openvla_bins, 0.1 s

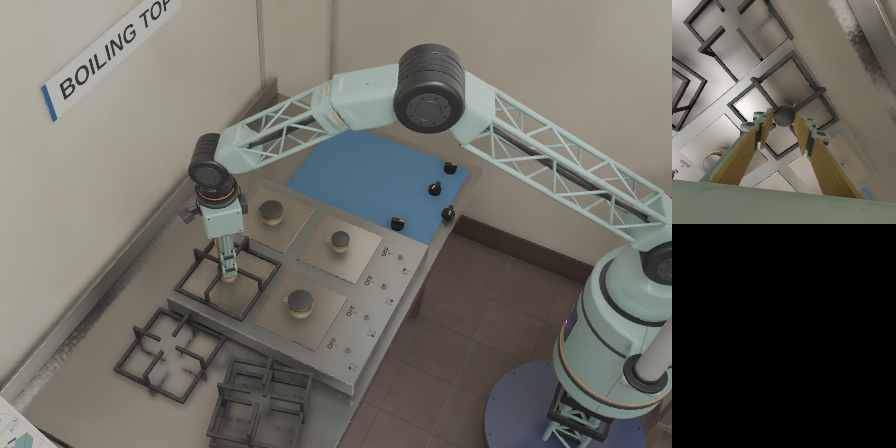R -260 85 1752, -3 63 78, -31 -74 59, 42. Camera 2376, 3 -63 -78

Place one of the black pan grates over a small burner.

128 129 129 128 128 128 85
